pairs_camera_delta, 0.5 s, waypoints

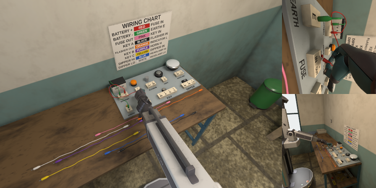R 28 19 1002, 51 -2 86, -75 -51 43, 0, tips 19 37 105, 19 57 102, 7 32 70, -8 28 64, -17 31 56. Base. Camera 841, -3 -65 -76

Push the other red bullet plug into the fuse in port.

position x=-4 y=+2 z=-6 rotation rx=+4.0 ry=+4.9 rz=-4.3 grip=+1 thumb thumb_x=+0 thumb_y=+3 thumb_z=-2 index index_x=+0 index_y=-2 index_z=-1 middle middle_x=+0 middle_y=+1 middle_z=+6 ring ring_x=-1 ring_y=+1 ring_z=+3 little little_x=+0 little_y=+0 little_z=+5
